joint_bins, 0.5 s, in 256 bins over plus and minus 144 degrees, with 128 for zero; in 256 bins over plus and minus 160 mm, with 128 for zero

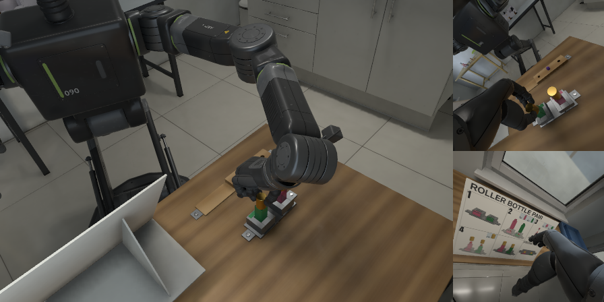R joints 123 44 -77 120 -98 98 -105, 453 -139 283, 0 0 -100, 100 0 0, 96, tips 15 -12 123, 21 106 124, 4 106 125, -13 107 122, -28 104 102. L joints 105 30 -102 45 123 -116 -140, 550 289 97, -1 0 -100, 93 36 -1, 14, tips 17 -32 124, 23 -61 126, 6 -60 125, -10 -43 56, -22 -42 51. Torso joints 171. Base. Camera 944 115 641, -70 20 -69, 35 93 -9

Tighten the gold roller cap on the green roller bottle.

128 128 128 128 128 128 128 255 128 128 128 128 128 128 128 128 128 128 128 128 128 128 128 130 127 121 128 131 129 123 0 128 127 128 128 128 128 128 129 128 128 128 128 128 128 128 128 128 128 128
